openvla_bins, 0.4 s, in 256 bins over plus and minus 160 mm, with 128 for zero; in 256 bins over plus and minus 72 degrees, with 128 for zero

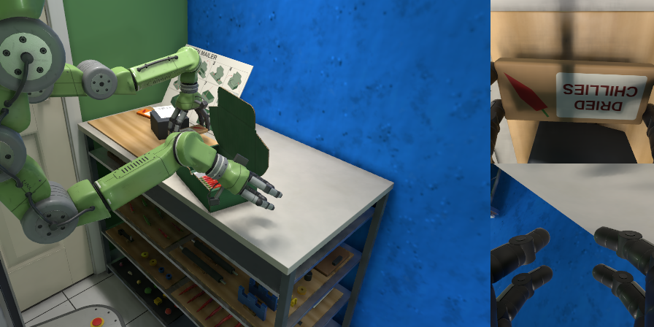R 62 84 963, 80 46 38, -29 -26 92, 36, tips 19 -26 147, 18 26 147, -18 26 147, -18 -26 147. L -200 -119 1364, -6 87 50, -72 31 -62, 124, tips 18 73 146, 18 -67 148, -18 -68 148, -18 72 146. Base. Camera 1459, 6 -87 -49

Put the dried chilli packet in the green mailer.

128 128 128 128 128 128 73 128 128 128 128 128 128 128 128 128 128 128 128 109 135 77 125 160 143 221 128 128 128 128 128 128 128 128 128 128 128 128 128 128 128
